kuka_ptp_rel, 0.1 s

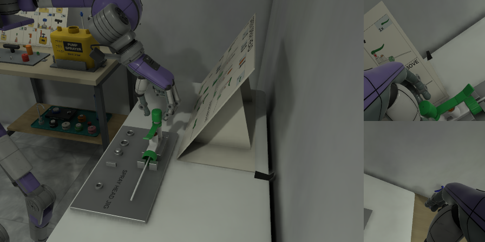R joints 138 41 -63 92 -101 107 -134, 520 -184 417, 0 0 -100, 100 0 0, 96, tips 15 -12 123, 21 106 124, 4 106 125, -13 107 122. L joints 117 43 -92 102 54 -82 82, 590 171 111, 0 -1 -100, -94 -34 0, 31, tips 15 -24 124, 24 -70 125, 6 -69 125, -10 -40 65. Torso joints 429. Camera 950 -343 508, -41 72 -56, 86 51 3

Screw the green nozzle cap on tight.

R: PTP_REL {A1 -0.04, A2 0.05, A3 0.00, A4 0.06, A5 0.01, A6 -0.02, A7 0.01}
L: PTP_REL {A1 -0.03, A2 -4.01, A3 -0.08, A4 -4.35, A5 1.44, A6 -6.77, A7 9.59}
L: GRIP(23.4)
L: SET_thumb({thumb_x 0.1, thumb_y -2.1, thumb_z 0.0})
L: SET_index({index_x 0.0, index_y 1.9, index_z 0.0})
L: SET_middle({middle_x 0.0, middle_y 2.0, middle_z 0.0})
L: SET_ring({ring_x 0.0, ring_y 0.1, ring_z 1.2})
